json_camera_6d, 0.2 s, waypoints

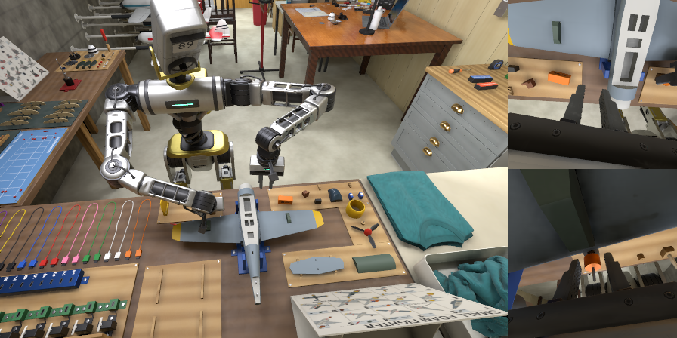R -168 153 974, -5 24 97, -99 8 -7, 36. L 43 56 876, 0 69 73, -100 -4 4, 24. Base. Camera 851, 0 -69 -72
{"right": {"position": [-0.168, 0.153, 0.974], "rotation": [0.095, 0.968, -0.231, -0.994, 0.081, -0.070], "gripper": 0.036}, "left": {"position": [0.043, 0.056, 0.876], "rotation": [-0.055, 0.725, -0.687, -0.998, -0.041, 0.037], "gripper": 0.024}, "base": [0.000, 0.000, 0.000]}

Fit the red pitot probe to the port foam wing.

{"right": {"position": [-0.167, 0.149, 0.953], "rotation": [0.095, 0.968, -0.231, -0.994, 0.081, -0.070], "gripper": 0.036}, "left": {"position": [0.043, 0.056, 0.876], "rotation": [-0.055, 0.725, -0.687, -0.998, -0.041, 0.037], "gripper": 0.024}, "base": [0.000, 0.000, 0.000]}
